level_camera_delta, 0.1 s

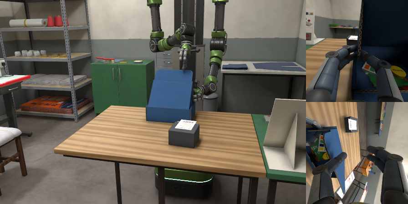R 165 235 1481, -22 51 -83, -13 -86 -50, 48, tips 0 -33 145, 12 32 146, -12 32 146. L 217 429 1440, -30 0 -96, -95 5 30, 0, tips 0 10 144, 12 -5 145, -12 -6 145. Base. Camera 1344, -1 30 96, 100 2 0

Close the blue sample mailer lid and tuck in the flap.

R503524518508501497503t500498500i500502500m500502500 L500501500500500500500t500489495i500513494m500505498 B500500500
